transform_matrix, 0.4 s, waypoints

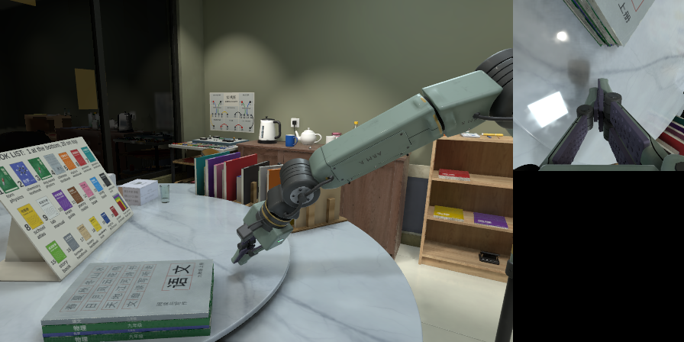R 895 -173 37, 32 -50 -81, 44 -68 59, 0. Base. Camera 1038 490 379, -25 -95 -21, -97 25 1
matrix: 0.839 0.439 0.322 0.895 0.545 -0.676 -0.496 -0.173 0.000 0.591 -0.807 0.037; gripper: 0.000
base: 0.000 0.000 0.000

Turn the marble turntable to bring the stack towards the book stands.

matrix: 0.845 0.442 0.301 0.895 0.535 -0.699 -0.474 -0.173 0.001 0.562 -0.827 0.016
